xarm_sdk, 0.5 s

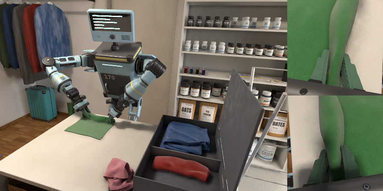R 378 -84 824, 1 64 -76, 100 -3 0, 23. L 386 80 825, -2 -58 -81, -100 2 1, 22. Base. Camera 1455 673 1467, -89 -28 -35, -31 95 4
right.set_servo_cartesian([377.5, -84.0, 823.6, -179.7, -40.1, 88.3])
right.set_gripper_position(179)
left.set_servo_cartesian([386.4, 79.7, 825.2, 179.2, -35.8, -90.5])
left.set_gripper_position(168)
base.move(0.0, 0.0, 0.0)

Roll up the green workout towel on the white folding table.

right.set_servo_cartesian([385.5, -84.3, 826.6, -180.4, -40.2, 88.7])
right.set_gripper_position(395)
left.set_servo_cartesian([395.1, 79.7, 828.8, 179.9, -35.3, -90.8])
left.set_gripper_position(395)
